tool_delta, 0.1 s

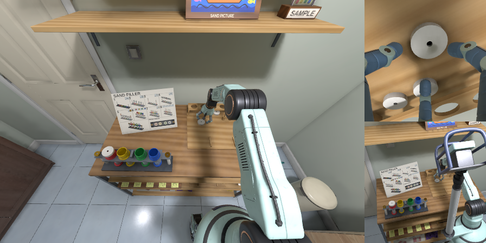R 169 708 630, -11 98 14, -56 -18 81, 65, tips 0 -41 147, 35 20 147, -35 20 146. Base. Head 0 50. Camera 768, 0 76 64, 100 0 0

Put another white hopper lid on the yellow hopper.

R511506511517500499501t500500500i501500499m499500500 B500500500 E499500
